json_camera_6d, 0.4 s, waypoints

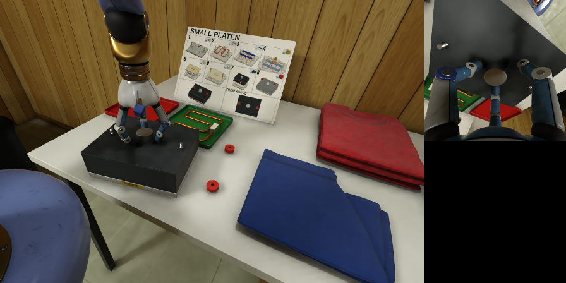R -169 -18 539, -6 80 60, -97 -19 15, 54, tips 0 -35 147, 30 17 147, -30 18 147. Camera 416, 7 -80 -60
{"arm": {"position": [-0.169, -0.018, 0.539], "rotation": [-0.231, 0.573, -0.786, -0.971, -0.188, 0.148], "gripper": 0.054, "thumb": [0.000, -0.035, 0.147], "index": [0.030, 0.017, 0.147], "middle": [-0.030, 0.018, 0.147]}}

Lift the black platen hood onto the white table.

{"arm": {"position": [-0.169, -0.018, 0.539], "rotation": [-0.239, 0.572, -0.785, -0.969, -0.192, 0.155], "gripper": 0.038, "thumb": [0.000, -0.027, 0.147], "index": [0.022, 0.013, 0.147], "middle": [-0.022, 0.013, 0.147]}}
